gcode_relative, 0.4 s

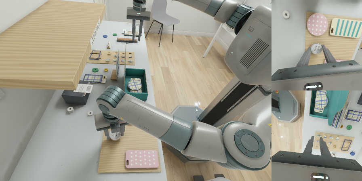R 660 -239 1022, 0 -1 -100, 100 1 0, 26. L 758 309 841, 0 0 -100, -97 -25 0, 51. Base. Camera 718 538 1410, -8 -65 -75, -100 3 8

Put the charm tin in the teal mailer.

T2 G91 G1 X-55.8 Y-64.9 Z20.7 A-0.2 B0.1 C-4.5 S48.1
